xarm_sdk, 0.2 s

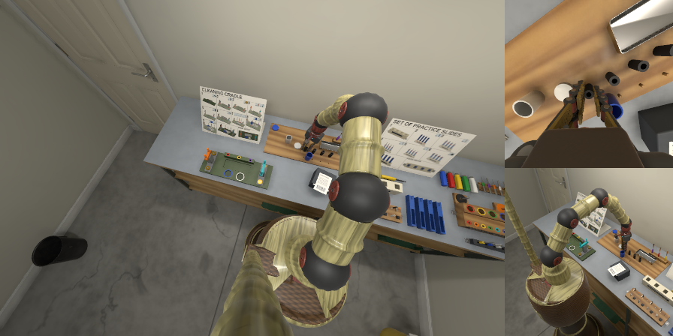R 670 41 47, -1 0 -100, -41 -91 0, 17. Base. Camera 36 210 1016, 37 12 -92, 31 -95 0
arm.set_servo_cartesian([670.2, 41.2, 46.9, 180.0, 0.4, -24.5])
arm.set_gripper_position(112)
base.move(0.0, 0.0, 0.0)

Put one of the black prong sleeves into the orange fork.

arm.set_servo_cartesian([670.2, 41.6, 57.3, 180.0, 0.3, -24.5])
arm.set_gripper_position(59)
base.move(0.0, -0.1, 0.0)
